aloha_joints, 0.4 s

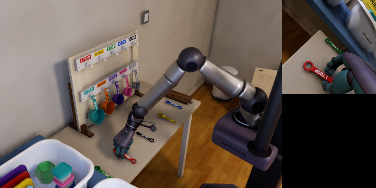R joints -46 57 -10 88 -98 -35 48, 443 427 22, 15 2 -99, -19 98 -1, 23, tips 15 28 124, 23 66 125, 6 66 125, -10 40 66, -21 39 60. Torso joints 650. Base. Camera -231 987 904, 60 -60 -52, -70 -71 1
[-0.803, 1.002, -0.177, 1.530, -1.715, -0.616, 0.843, 0.24, 0.015, 0.028, 0.124, 0.023, 0.066, 0.125, 0.006, 0.066, 0.125, -0.010, 0.040, 0.066, -0.021, 0.039, 0.060, 0.650, 0.000, 0.000, 0.000]

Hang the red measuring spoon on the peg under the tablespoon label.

[-0.800, 1.009, -0.172, 1.528, -1.708, -0.613, 0.832, 0.24, 0.015, 0.028, 0.124, 0.023, 0.065, 0.125, 0.006, 0.066, 0.125, -0.010, 0.040, 0.065, -0.022, 0.039, 0.059, 0.650, 0.000, 0.000, 0.000]
